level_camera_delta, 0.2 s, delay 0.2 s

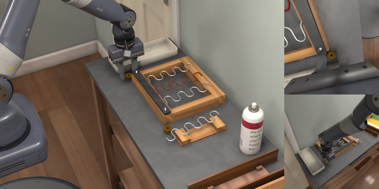R -115 963 1304, 0 100 1, -91 0 -41, 35. Camera 985, -4 63 78, 100 7 0

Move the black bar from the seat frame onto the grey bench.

R511439480500500500500
